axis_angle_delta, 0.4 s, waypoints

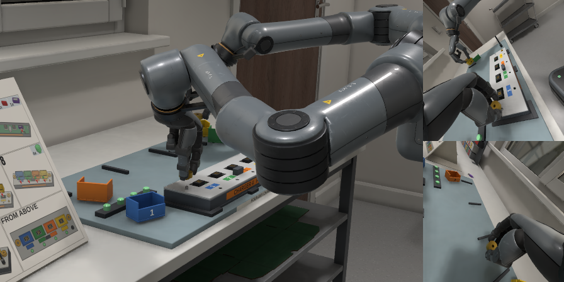R 646 -115 114, 0 0 -100, 79 61 1, 18, tips 16 30 123, 25 64 125, 6 65 124, -13 42 57. L 491 201 85, 0 -1 -100, -26 97 -1, 17, tips 17 -29 124, 25 -63 125, 6 -62 125, -13 -42 57. Base. Camera -139 1297 476, 45 -85 -26, -88 -48 4

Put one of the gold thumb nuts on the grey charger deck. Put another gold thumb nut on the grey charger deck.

right position: -7.7 6.8 0.6; rotation: 0.01 0.02 1.00 14.7; gripper: 0.2; thumb: 0.1 1.0 -0.3; index: 0.0 -0.5 -0.2; middle: 0.0 -0.6 -0.2; ring: 0.0 0.1 -0.1
left position: -0.3 0.2 -0.6; rotation: 0.57 0.80 -0.16 0.5; gripper: 0.2; thumb: 0.1 -1.3 -0.4; index: -0.1 0.7 -0.2; middle: 0.0 0.6 -0.2; ring: 0.0 0.0 -0.1
